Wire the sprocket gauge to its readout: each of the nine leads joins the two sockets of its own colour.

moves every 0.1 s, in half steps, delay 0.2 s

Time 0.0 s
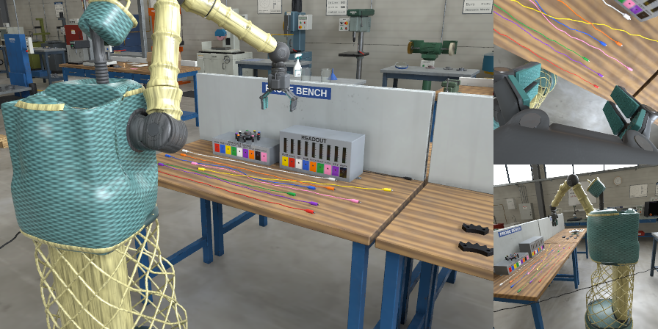C518 R533595724500600501592500460112e433479690

hold
B501500504
B502500515
B505500530
R496500506 B507500544
B509500555
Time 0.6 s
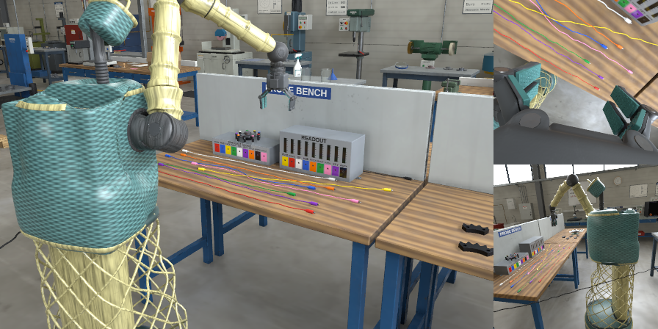C518 R531595729500600501593500463112e432479692

B511501565
R498498502 B512501571
B512501574
B512501573
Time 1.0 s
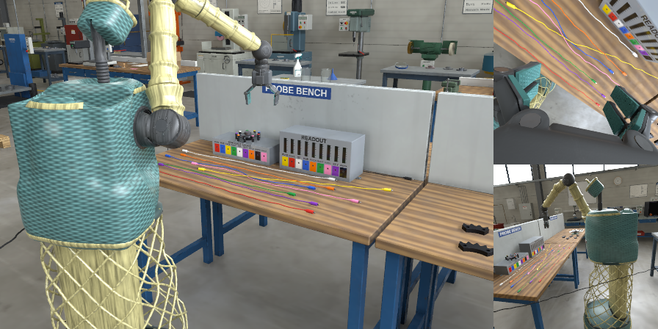C518 R516595754500600501597500477112e423479704

B511501570
B510501563
B509501553
B507500540
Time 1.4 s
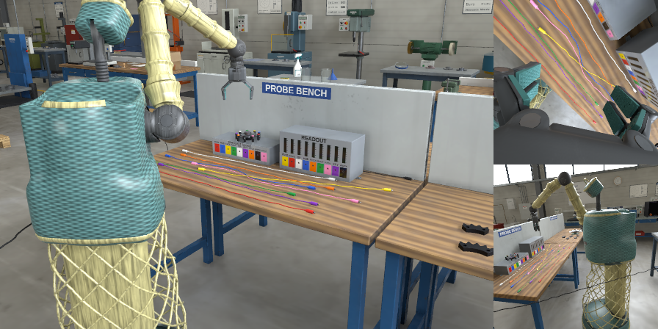C518 R484595791500600500600500501112e409480719

R502500496 B505500526
B502500513
R504498496
hold
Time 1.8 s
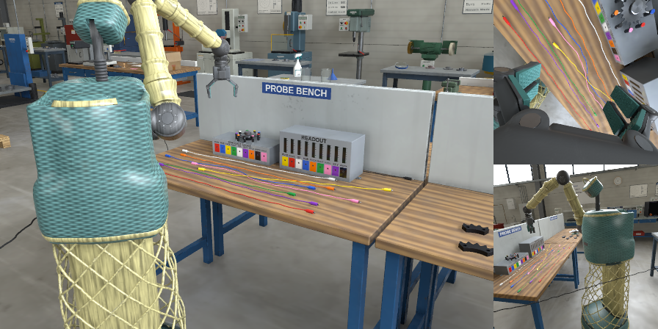C518 R469595804500600500599500511112e399480725

hold
hold
hold
R500500498
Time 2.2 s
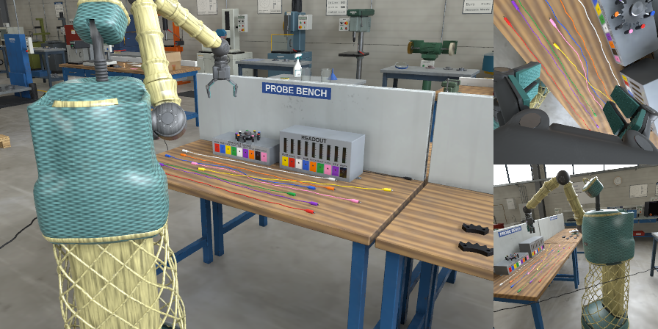C518 R468595805500600500599500512112e399479725

hold
hold
hold
R490520505500492500460
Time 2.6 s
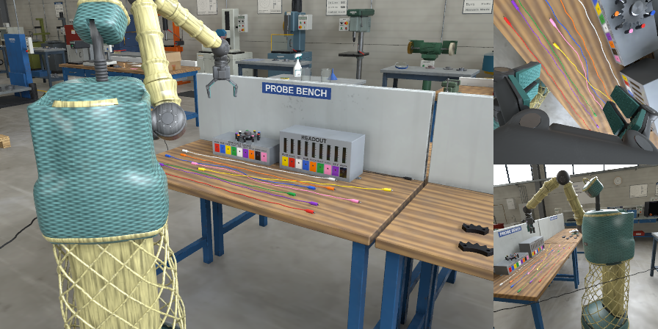C518 R468595804500600501599500512112e399479725

R479544513502484500460
R469572522502474500460
R461588526502468500466e524512535
R456596528504466502500e528516542
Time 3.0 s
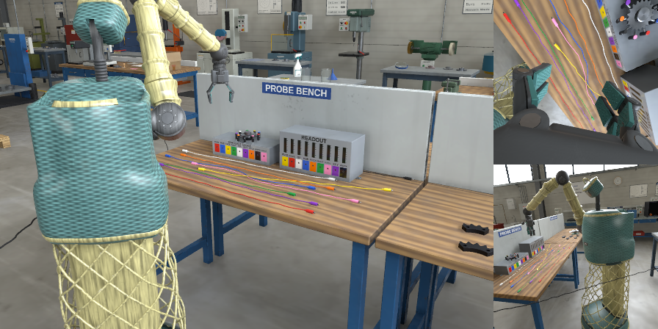C518 R466599806500600501598500517089e400480727

R454596530504466502500
R454596530504464502500
R454596528504464502500
R454596528504464502500
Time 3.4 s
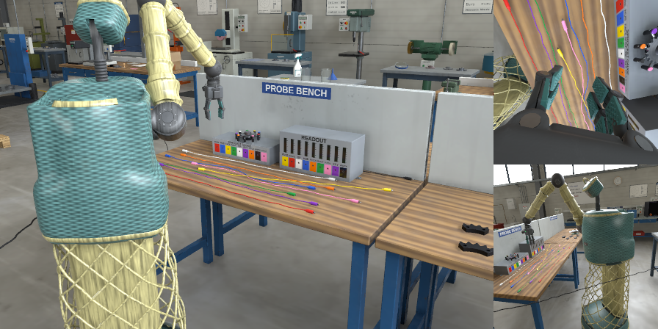C518 R456622813498600502590500544056e406483736

R454596530504464502500e539536558
R454596530504464502500e537544562
R454596530504464502500e539548564
R452594532504464502500
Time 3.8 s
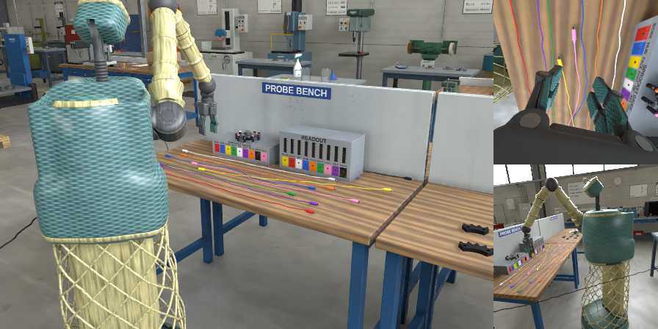C518 R447643819496600503575500566056e415490748

R450590533504466502500
R448584535504468502500
R450574531502474502500
R469558518502484502500
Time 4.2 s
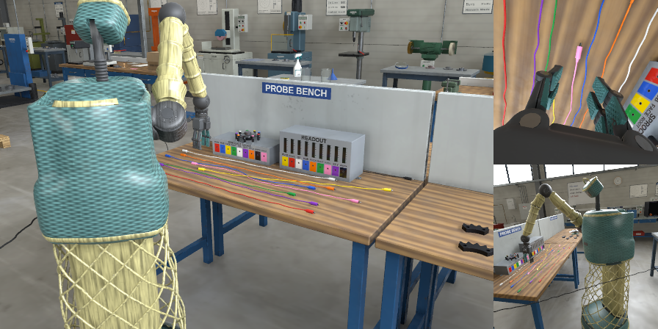C518 R436663826494600504556500583056e421501762

R490542505
R500522500
hold
hold
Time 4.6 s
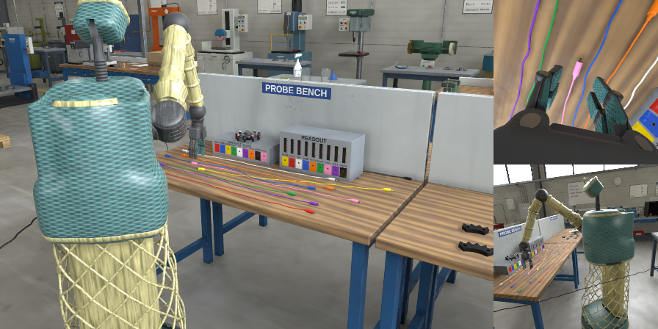C518 R431674829493600504547500588056e424511771

hold
hold
hold
hold
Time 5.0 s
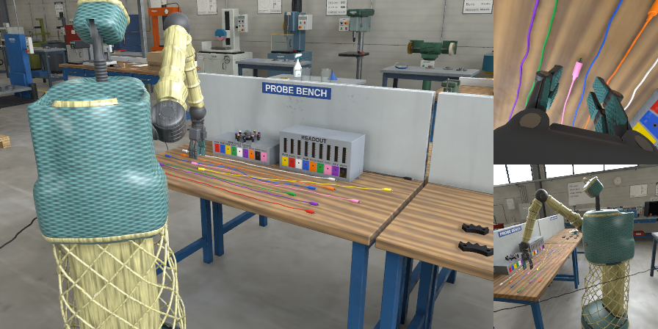C518 R431675829493600504547500588056e425511771

hold
R502522494500504500466e499516512
R505544490498508500500
R504552492
R502542498500502500500
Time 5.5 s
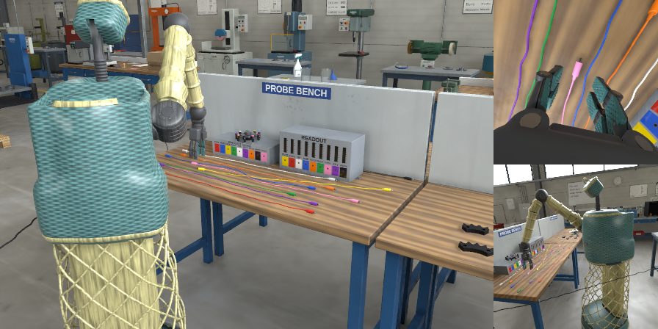C518 R431676829492600504548500588049e425512772

R502530498
R500520498
hold
hold
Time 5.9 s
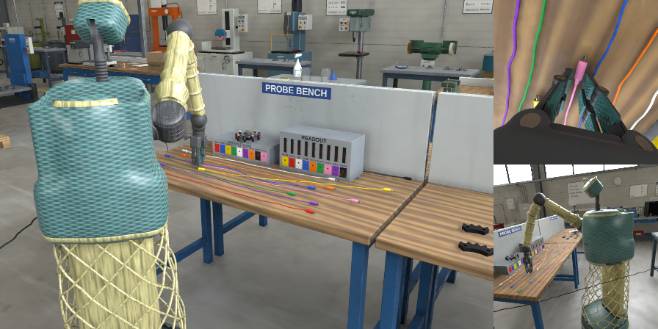C518 R432685828493600504550501586022e427519777

R498510498500500502490
R498508498500500502490
R498508498500500502490
hold
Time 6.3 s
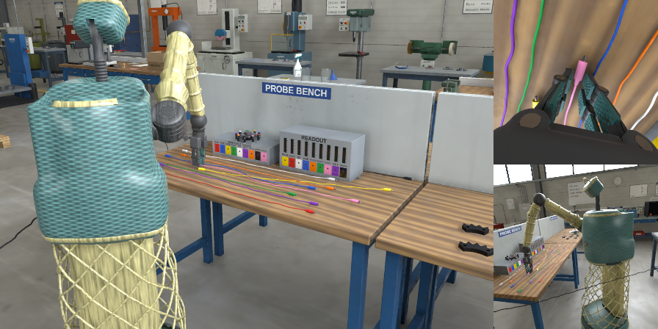C518 R432686828493600504550500586021e426519777

hold
R500508500500500502486
hold
hold
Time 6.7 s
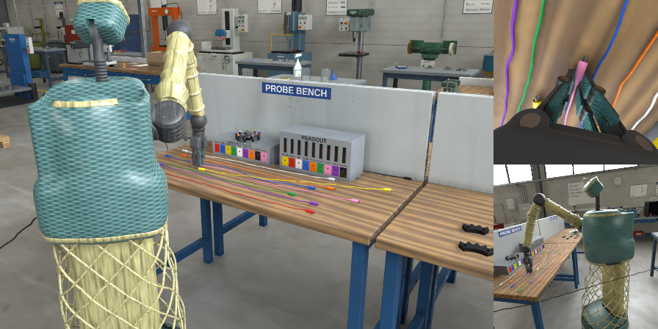C518 R432686828493600504550500586013e426519777

hold
hold
R500484498500502502500
R504460498500506502500
R518440497500518500500
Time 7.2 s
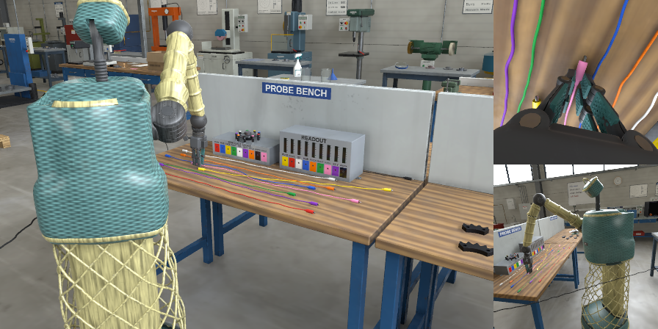C518 R432686828493600504550500586013e426519777

R530434494500530500500e480454465
R536438492500536500500e478458465
R540444492500538498500e480464469
R545454490498538498500e485472475
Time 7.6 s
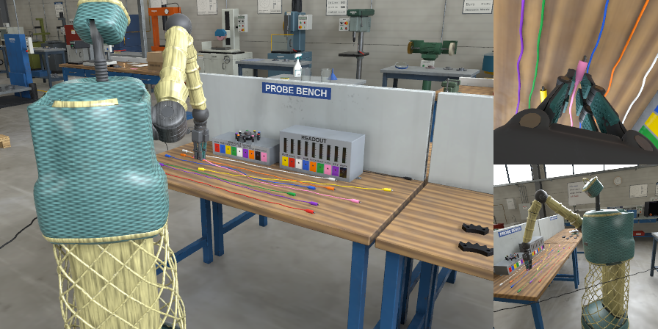C518 R435675827493600505561500579013e425511771

R551462489498536500500e491480482
R555474489498536500500e495488488
R559480489500538498500
R563486487500538498500
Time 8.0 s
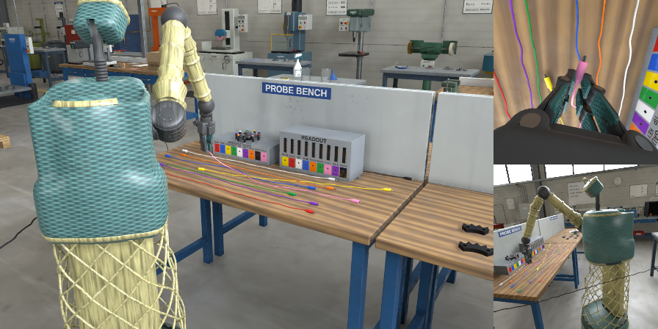C518 R444666825494600506578500562013e423505765

R565490485500538498500
R567494485498538500500
R567496485498536500500
R569498486500536498500e508510508
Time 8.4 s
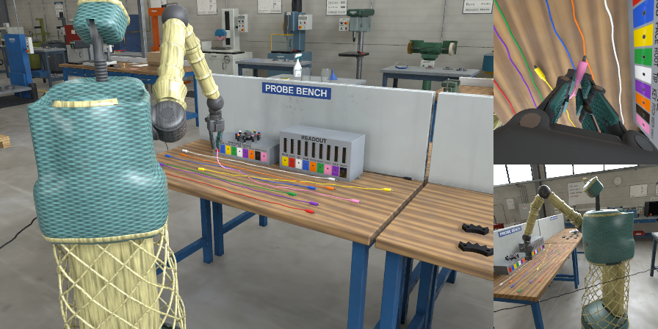C518 R458662823497600508594500534013e425503764

R569500484500538498500
R569500484500538498500
R569500486498538498500
R569502486498538500500
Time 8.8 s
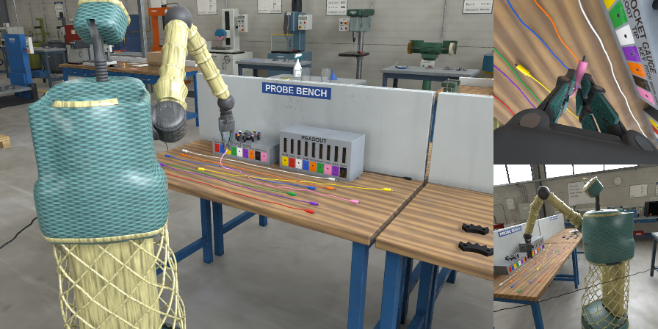C518 R473661820499600508600501507013e428505765

R569504486500536500500
R569504486500536498500e513520519
R567508485500538498500e507526522
R563514485500538498500
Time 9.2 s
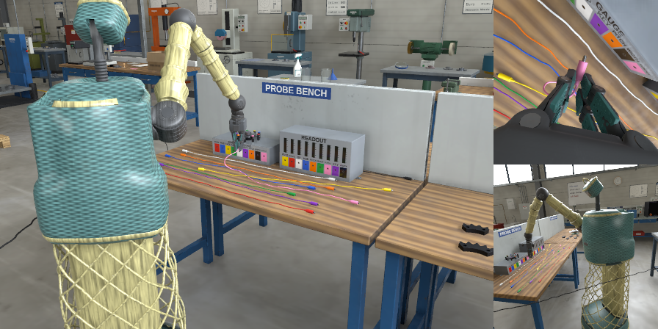C518 R488662817501600507598501479013e432508768

R561522485500536498500
R555536487500534498500
R545550490500528500500
R524550493500516500500
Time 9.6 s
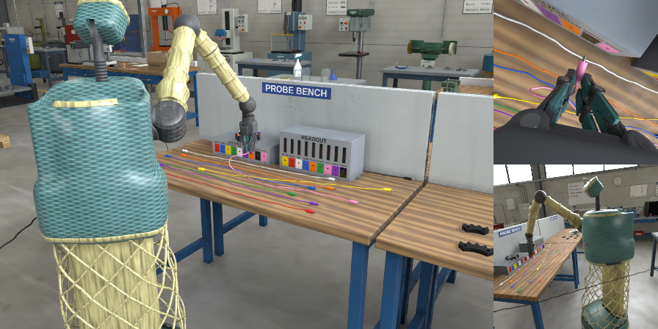C518 R501664814503600506590500456013e436514773

R508540498
R498520498
R496504498e494508506
Re490504505
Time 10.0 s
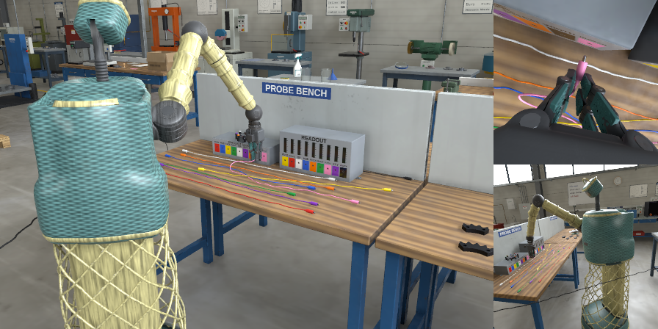C518 R509675813504600505581500442013e443521777

hold
R500500500
hold
hold
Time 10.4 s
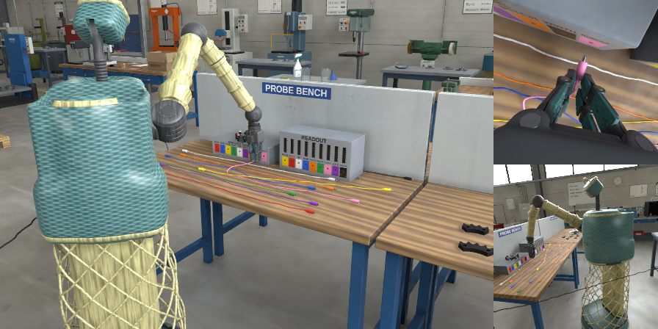C518 R509675812504600506581500442013e442522778

hold
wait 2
R508496508
R513494517
R513494519
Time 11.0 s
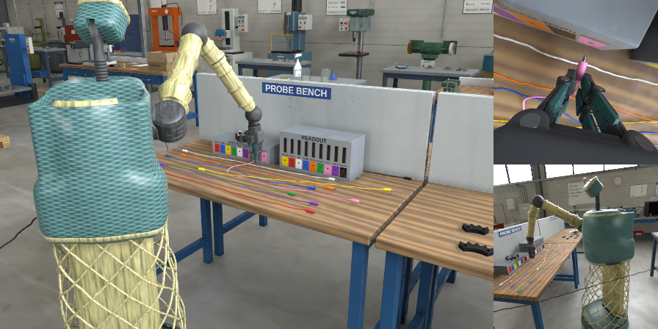C518 R509676812504600506581500442013e442522778

R511496515500500498500
R509498513
R509498515502500498500
R511498517
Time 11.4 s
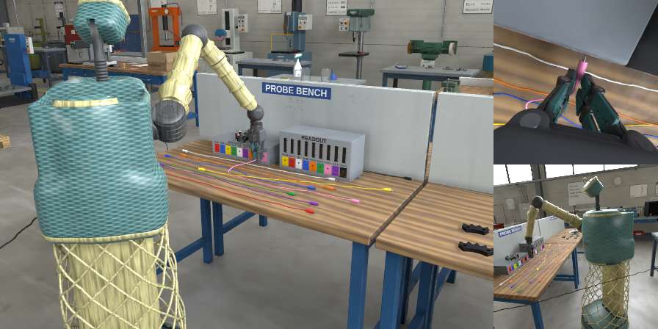C518 R511675816504600505581500442013e442524779

R513498517504500498500
R509498515
hold
R504498508
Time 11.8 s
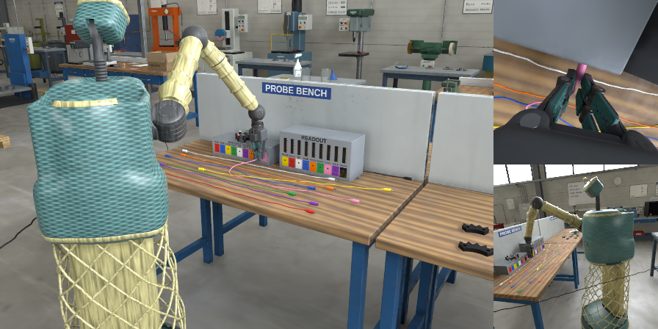C518 R513675818504600505581500442013e442525780

R502498504500500498500
hold
hold
R500498500
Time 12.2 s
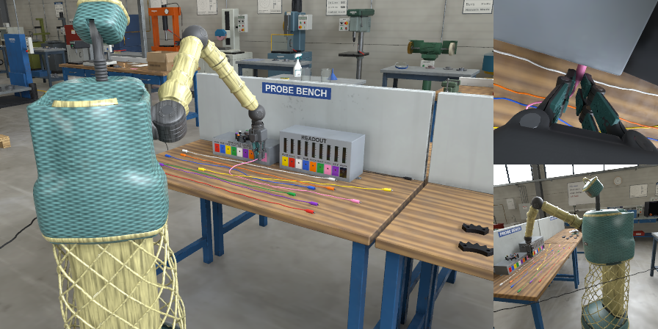C518 R513675818504600505581500442013e442525780

R498498498
hold
hold
R498498498500500500511
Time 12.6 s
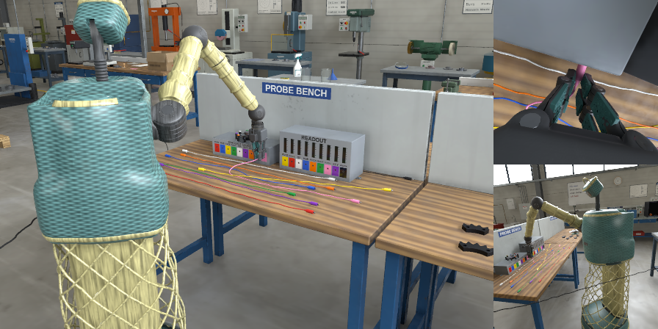C518 R513675818504600505581500442013e442525780

hold
hold
hold
R494488496500498500500
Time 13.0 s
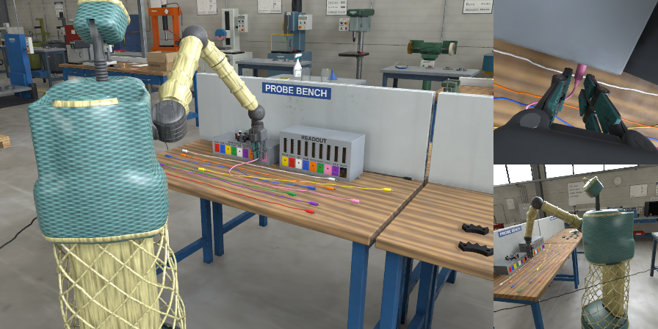C518 R513675818504600505581500442024e442525780

R488468491500496500500
R477454487500488500500
R463452488500474500500
R452462492500466500500
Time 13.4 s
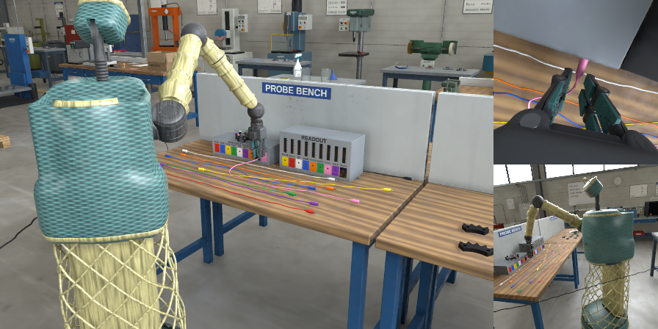C518 R512672817504600505582500443024e441522779

R450472493500462500500e486460469
R450480493500462502500
R446484493500462502500
R446486491500462500532
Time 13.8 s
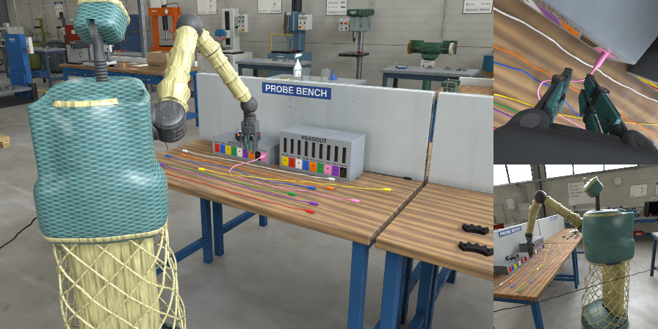C518 R502663815503600507594500466024e438512771

R444490491500462500500
R444494491500462500500
R444496491500462502500e495480482
R444496493500462502500e495480482
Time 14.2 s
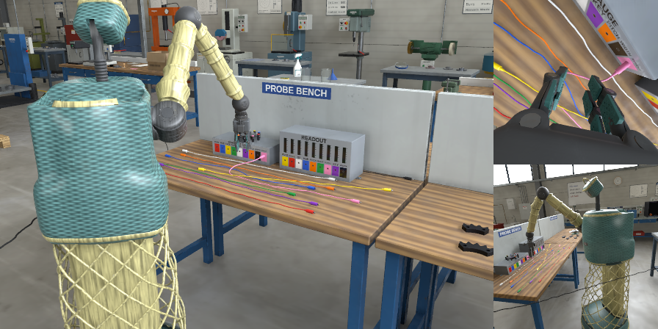C518 R491661813501600508600499491040e438505765

R442498491500464500500
R442498491500464500500
R442498491500462502500
R444500491500462502500
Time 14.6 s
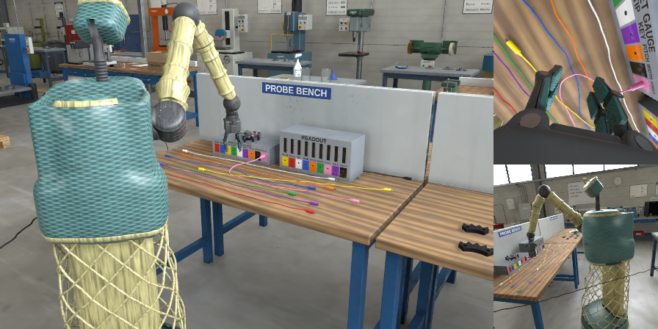C518 R480661811499600508598499518056e437501761

R444502491500462502500
R442502491500462500500
R442502491500462500500
R444504491500462502500
